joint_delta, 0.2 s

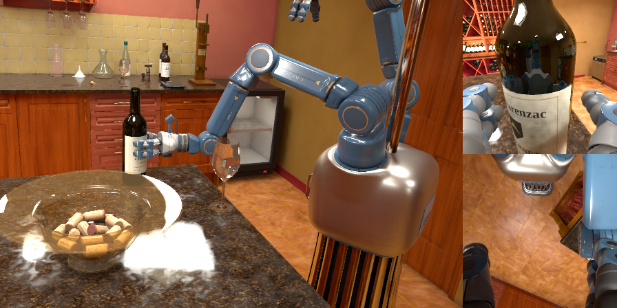R joints -38 21 22 68 -19 109 -34, 308 44 544, 0 0 -100, 0 100 0, 115, tips 0 -72 116, 15 70 117, -15 70 117. L joints -5 70 -41 95 40 -66 93, 605 477 132, 67 74 1, 74 -67 0, 94, tips 0 60 116, 15 -57 117, -15 -57 117. Torso joints 431. Camera -326 1395 576, 51 -79 -33, -82 -57 9

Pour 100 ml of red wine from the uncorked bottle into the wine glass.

R501499500502500499500500 L523512494444495535489492t500496500i500505500m500505500
